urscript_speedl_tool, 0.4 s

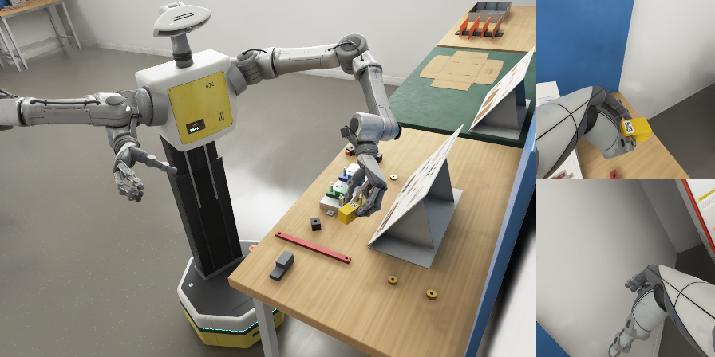R -322 502 760, 84 31 -45, -41 -17 -89, 104, tips 9 -10 133, 25 112 135, 7 113 135, -11 113 131. L 155 699 823, -58 73 -37, -62 -10 78, 27, tips 15 -29 134, 25 -72 136, 6 -73 135, -11 -47 60. Base. Camera 935, -6 57 82, 99 11 0

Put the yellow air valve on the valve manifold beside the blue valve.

speedl(in_tool([0.000, -0.001, 0.000, 0.00, 0.00, 0.00]), a=5) # right
rq_move(0) # right
set_thumb([0.000, 0.000, 0.000]) # right
set_index([0.000, 0.000, 0.000]) # right
set_middle([0.000, 0.000, 0.000]) # right
set_ring([0.000, 0.000, 0.000]) # right
speedl(in_tool([-0.103, 0.020, -0.203, 0.19, 0.02, -0.22]), a=5) # left
rq_move(227) # left
set_thumb([0.001, -0.009, -0.004]) # left
set_index([0.001, 0.003, -0.002]) # left
set_middle([0.002, 0.002, -0.002]) # left
set_ring([0.000, 0.000, 0.000]) # left
set_base([0.000, 0.000, 0.000])
